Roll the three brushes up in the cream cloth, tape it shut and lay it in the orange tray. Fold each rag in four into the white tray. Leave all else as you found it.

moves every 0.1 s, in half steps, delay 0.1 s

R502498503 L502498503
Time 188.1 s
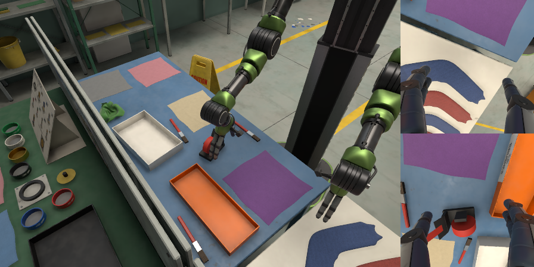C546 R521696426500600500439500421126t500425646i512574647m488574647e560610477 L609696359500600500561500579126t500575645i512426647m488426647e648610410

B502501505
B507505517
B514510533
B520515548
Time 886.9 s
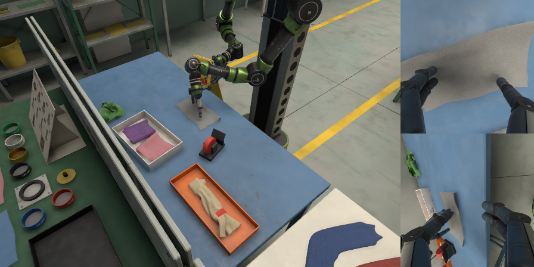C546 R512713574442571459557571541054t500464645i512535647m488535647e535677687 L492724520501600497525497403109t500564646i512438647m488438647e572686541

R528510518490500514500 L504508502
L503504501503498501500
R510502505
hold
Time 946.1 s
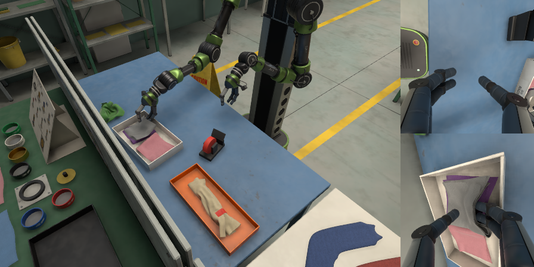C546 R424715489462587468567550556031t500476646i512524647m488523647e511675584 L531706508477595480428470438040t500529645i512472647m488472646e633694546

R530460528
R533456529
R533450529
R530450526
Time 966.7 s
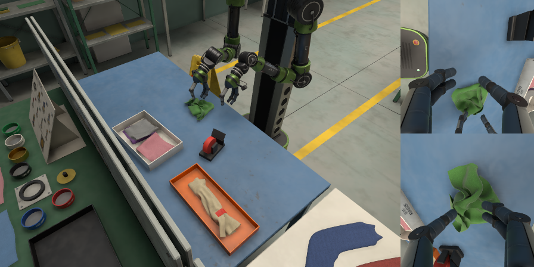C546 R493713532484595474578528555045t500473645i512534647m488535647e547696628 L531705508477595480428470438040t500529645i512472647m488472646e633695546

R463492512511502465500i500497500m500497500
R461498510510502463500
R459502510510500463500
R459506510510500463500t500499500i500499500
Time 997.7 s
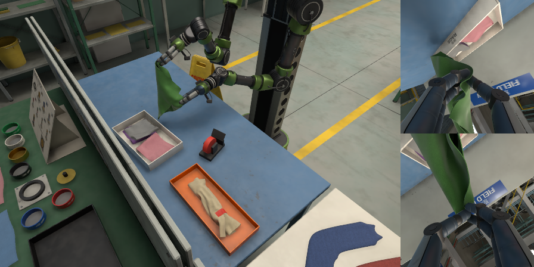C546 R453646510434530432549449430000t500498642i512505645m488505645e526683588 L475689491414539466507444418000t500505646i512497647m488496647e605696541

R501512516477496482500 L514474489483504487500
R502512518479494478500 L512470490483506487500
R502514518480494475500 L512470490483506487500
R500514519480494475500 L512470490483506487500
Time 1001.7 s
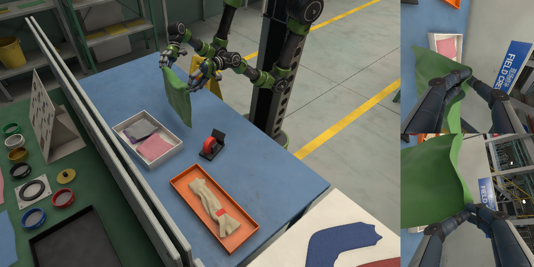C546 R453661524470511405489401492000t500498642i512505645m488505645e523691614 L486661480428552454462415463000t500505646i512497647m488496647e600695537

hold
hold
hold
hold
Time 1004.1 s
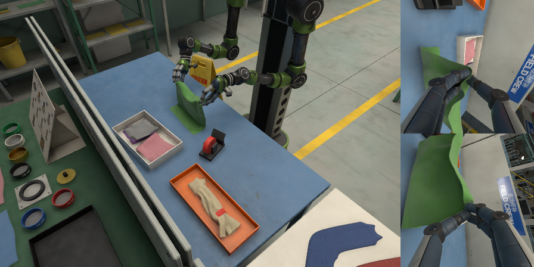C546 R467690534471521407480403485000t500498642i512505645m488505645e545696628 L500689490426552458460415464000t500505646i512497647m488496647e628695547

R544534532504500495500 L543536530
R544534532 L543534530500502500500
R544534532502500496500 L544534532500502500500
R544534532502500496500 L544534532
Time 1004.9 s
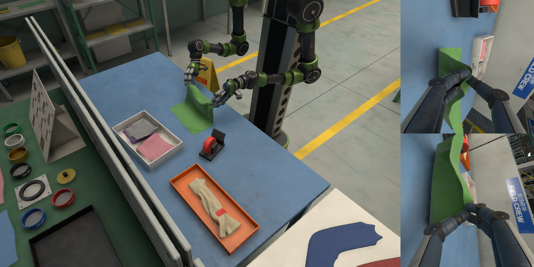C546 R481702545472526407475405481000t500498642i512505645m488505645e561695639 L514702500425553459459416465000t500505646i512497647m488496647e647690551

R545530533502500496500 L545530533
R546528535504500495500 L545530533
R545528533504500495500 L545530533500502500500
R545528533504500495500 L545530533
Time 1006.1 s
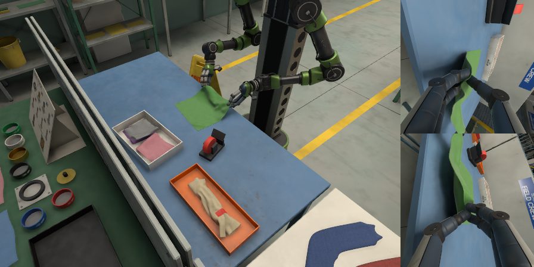C546 R503716562474533409467409476000t500498642i512505645m488505645e586686654 L537716517423551460460414468000t500505646i512497647m488496647e669679536

R541532531504500495500 L541534531500504500500
R537536529504500495500 L539536528
R532536525504500495500 L531538523500504500500
R526536519504500495500 L525536517
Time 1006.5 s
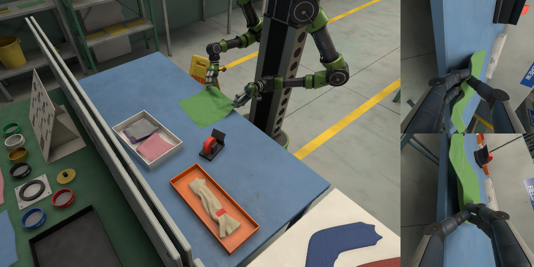C546 R511722568475536410465410473000t500498642i512505645m488505645e593681657 L545722523422550462460414469000t500505646i512497647m488496647e669676521

R519528514 L517530513
R511520510502500496500 L511520510
R505510504
L502504503
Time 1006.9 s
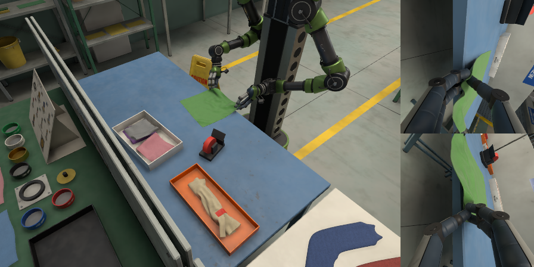C546 R515728571476539411463412472000t500498642i512505645m488505645e596679657 L548728526421549463460414470000t500505646i512497647m488496647e664676512

R501502502
hold
hold
hold
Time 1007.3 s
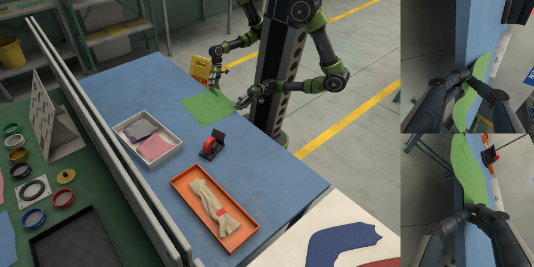C546 R515728571476539411462412472000t500498642i512505645m488505645e596679658 L549728526422550463460414469000t500505646i512497647m488496647e663676511

hold
hold
R497500499 L497500499
hold
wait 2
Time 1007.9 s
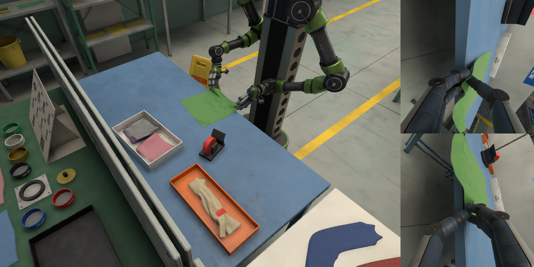C546 R515728571476539411462412472000t500498642i512505645m488505645e595679657 L548728526422550463460414469000t500505646i512497647m488496647e664676511

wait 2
Rt500509496
Rt500505498i500495497m500494497
R498502501t500497502i500501500m500501500
Rt500491503i500506501m500505501
Rt500490504i500506502m500505502
Rt500490503i500506502m500505501
Rt500492502i500506501m500506501
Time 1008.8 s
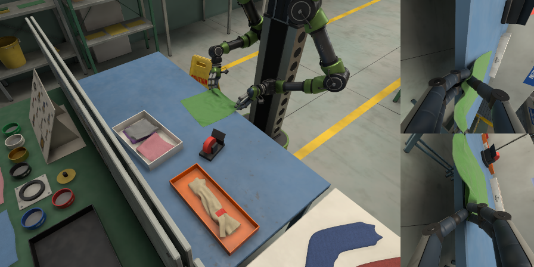C546 R515729571476539411462412472000t500491644i512509646m488509646e595679657 L548728526422550463460414469000t500505646i512497647m488496647e664676511

R501500502t500496500i500504500m500504500
Rt500497500i500503500m500503500
R500500504500502500500t500497500i500504500m500503500
R500500504501504502500t500497500m500503500
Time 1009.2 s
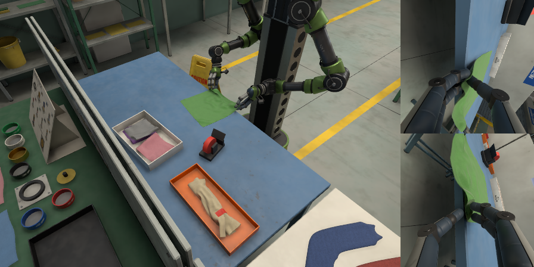C546 R515729571476539411462412472012t500485646i512514647m488514647e596679657 L548728526422550463460414469000t500505646i512497647m488496647e664676511

R500500507501506502500t500495500i500505500m500505500
R501500509504506502500t500497500i500503500m500503500
R500498514507510503500t500495500i500505500m500505500
R499498517508514505500t500497500i500503500
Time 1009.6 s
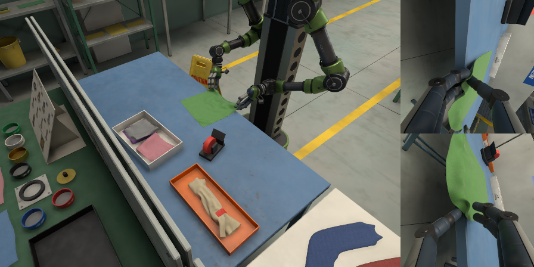C546 R515729572474540412462412472021t500480646i512518647m488518647e597678658 L548728526422550463460414469000t500505646i512497647m488496647e664676511

R497496521511518507500t500496500i500504500m500504500
R499496524514520508500i500503500m500503500
R497496525517520513500i500503500m500503500
R495496527520516516500t500498500
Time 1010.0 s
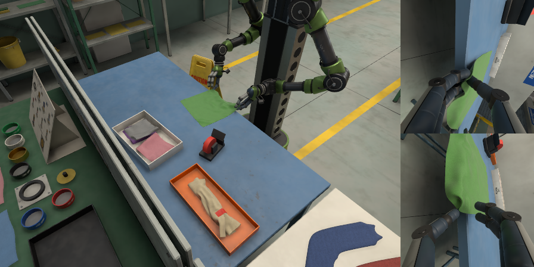C546 R514728575464544418462412470029t500476646i512522647m488522647e597675665 L548728526422550463460414469000t500505646i512497647m488496647e664676511

R494496525522508519500
R494496520524500520500
R495498518527492523500
R495498515528486525500i500501500m500501500
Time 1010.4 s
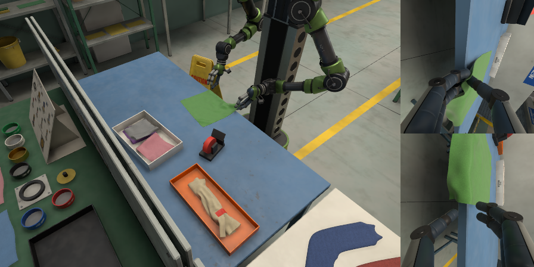C546 R514728580455550426469413461033t500474646i512524647m488524647e590673677 L548728526422550463460414470000t500505646i512497647m488496647e664676511

R495498515529482527500
R497498514529480527500
R496498512529480527500
R496500512529480527500
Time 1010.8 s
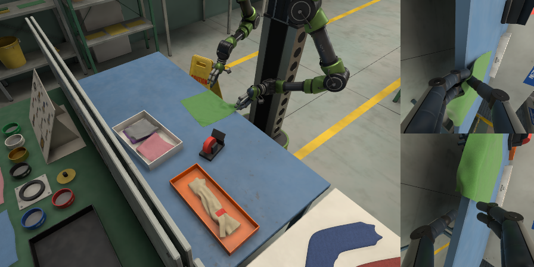C546 R513728582454554430487418445033t500474646i512525647m488525647e582672684 L548728526422550463460414469000t500505646i512497647m488496647e664676511

R496500512530478528500
R496500512530478528500t500499500i500501500m500501500
R496498512528478530500
R498500511527478528500
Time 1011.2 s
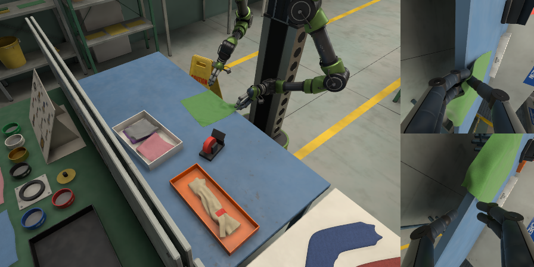C546 R512728584454559433508428431034t500474646i512525647m488525647e572673689 L548728526422550463460414469000t500505646i512497647m488496647e664676511

R496500509527478528500
R498500508527478528500t500499500i500501500m500501500
R497500507527478528500
R499502506525476529500t500498500i500502500m500502500
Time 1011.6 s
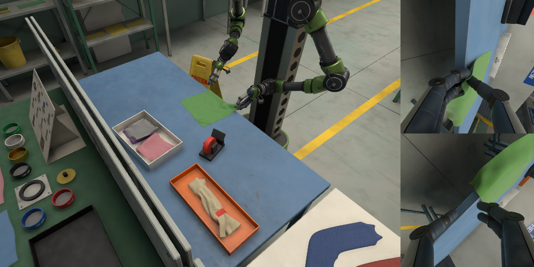C546 R512728586452561437529443423036t500473646i512526647m488526647e561673691 L548728526422550463460414470000t500505646i512497647m488496647e664676511

R499504506525476529500
R500504504525474529500
R499504503525474529500
R501504502523474528500t500499499i500501499m500501499
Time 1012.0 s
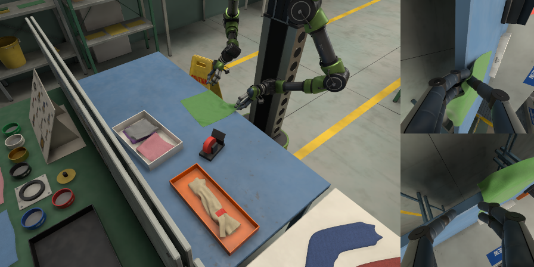C546 R512728587451562439549461422039t500471646i512527647m488528647e550673692 L548728526422550463460414469000t500505646i512497647m488496647e664676511

R501504502523474528500
R501504502523476528500t500498500i500502500m500502500
R499504503524474530500t500499500
R499504503524474530500t500498500
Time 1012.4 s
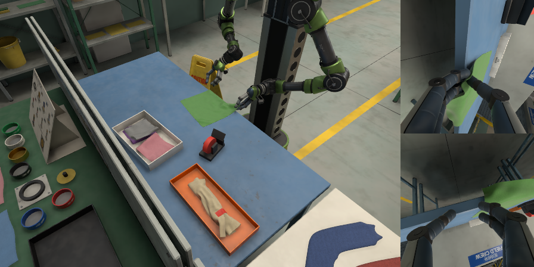C546 R512729588450562440564479426040t500471645i512528646m488528646e540674692 L548728526422550463460414469000t500505646i512497647m488496647e664676511

R499504503525474529500t500499500i500501500m500501500
R501504502524474527500t500499500i500501500m500501500
R501504502523476528500t500499500
R500504500523474528500i500502500m500502500
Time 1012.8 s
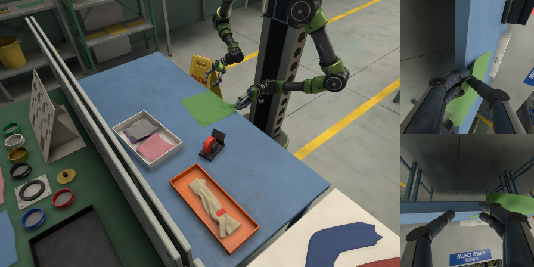C546 R512730588449562441577504437044t500469646i512530647m488530647e532674690 L548728526422550463460414469000t500505646i512497647m488496647e664676511

R500504500524474530500t500499500
R499504498524474530500t500498500i500502500
R501504497524476530500
R500504496522476531500t500498500m500501500
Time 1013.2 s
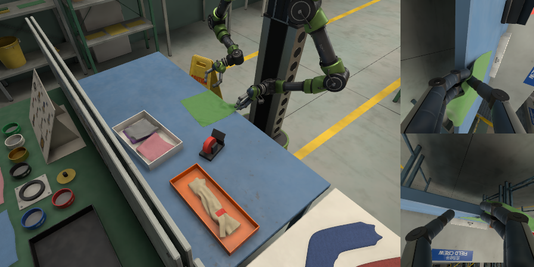C546 R512731588447561441583526451046t500468645i512531647m488531647e525674688 L548728526422550463460414469000t500505646i512497647m488496647e664676511

R500504496522476531500i500501500
R500502496522476531500i500502500m500502500
R498502494522476531500t500499500
R498502494522476531500t500498500i500502500m500502500
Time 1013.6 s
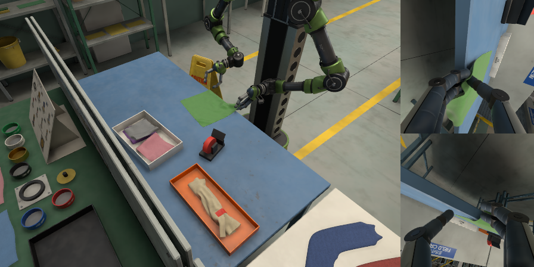C546 R511731587444559442583547468049t500466645i512532647m488532647e519674684 L548728526422550463460414469000t500505646i512497647m488496647e664676511

R498504494522476531500
R498504494524476530500i500502500m500502500
R498504494524476530500i500501500
R498504494522476531500t500499500i500502500m500502500
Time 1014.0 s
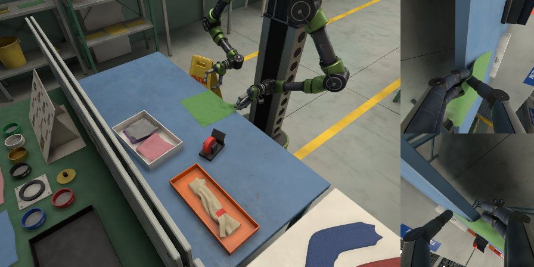C546 R511732586442556441576564487052t500465645i512534647m488534647e517674683 L548728526422550463460414469000t500505646i512497647m488496647e664676511

R500504496522474531500i500501500
R500504496522474531500t500498500i500502500m500502500
R500504496522476531500
R500504496522476531500t500498500
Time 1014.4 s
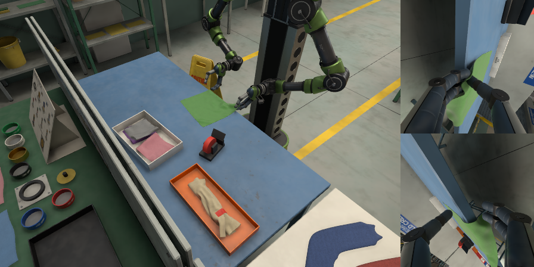C546 R511732585441553440563577507054t500464645i512535647m488535647e516673683 L548728526422550463460414469000t500505646i512497647m488496647e664676511

R500502496521478529500
R500502496519480526500
R500502496515484519500
R501502497510488512500
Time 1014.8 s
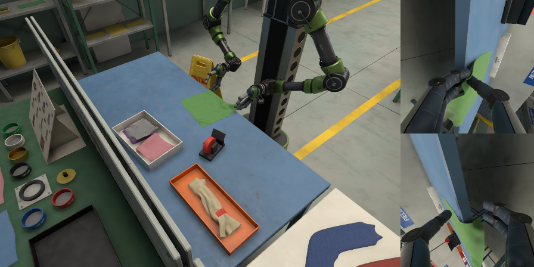C546 R511733584439550439546585524057t500462645i512536647m488536647e518672686 L548728526422550463460414469000t500505646i512497647m488496647e664676511

hold
hold
hold
hold
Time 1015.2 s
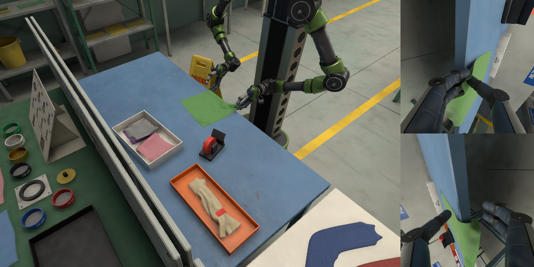C546 R511733584440550438540586530057t500462645i512536647m488536647e523672689 L548728526422550463460414470000t500505646i512497647m488496647e664676511

R501500497t500499500i500502500m500501500
R501502494t500497500i500504500m500503500
R501504490
R502508485t500496500i500504500m500504500
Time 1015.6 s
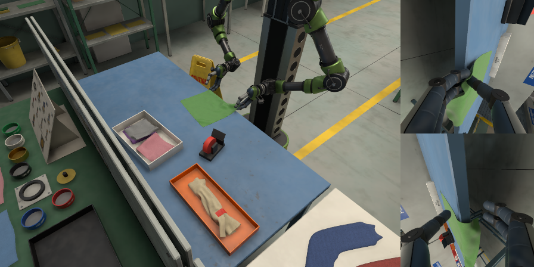C546 R511733583440550438540586530060t500461645i512538647m488538647e524672689 L548728526422550463460414470000t500505646i512497647m488496647e664676511

R503510479t500496500i500504500m500504500
R504514476t500496500m500504500
R503514475t500495500i500505500m500505500
R505514473
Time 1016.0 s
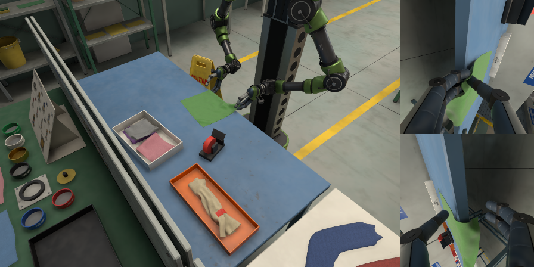C546 R511735580440550438540586530068t500456645i512542647m488542647e529674688 L548728526422550463460414469000t500505646i512497647m488496647e664676511

R505512473t500495500i500505500m500506500
R505512471498500501500
R503508467t500497500i500503500
R501506464t500498500i500503500m500503500
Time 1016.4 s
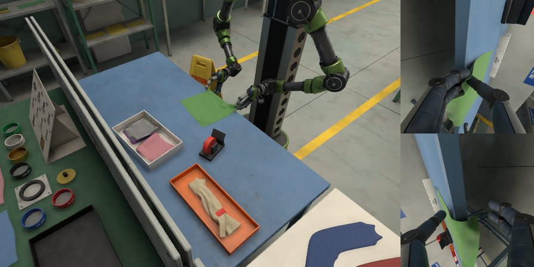C546 R512737575440549437540587530078t500452645i512547647m488547647e533678685 L548728526422550463460414469000t500505646i512497647m488496647e664676511

R501504461t500498500m500502500
R500502460t500498500i500502500m500502500
R500500460
R495500463
